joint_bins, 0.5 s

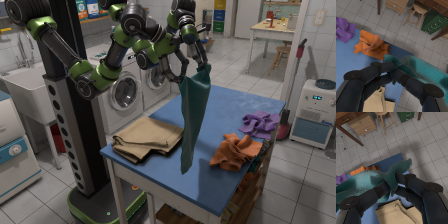R joints -6 39 105 33 -98 123, 701 -101 1321, 46 -1 -89, -27 -95 -14, 0, tips 0 -7 141, 12 10 144, -12 9 144. L joints -12 40 104 29 -95 126, 701 54 1322, 47 0 -88, 27 -95 14, 0, tips 0 6 141, 12 -6 143, -12 -6 143. Torso joints 780. Base. Camera 1110 -744 1638, -51 70 -51, 82 57 -3

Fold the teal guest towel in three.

128 128 128 128 128 128 0 128 128 128 128 128 128 128 128 128 128 128 128 128 128 128 0 128 128 128 128 128 128 128 128 128 128 128 128 128
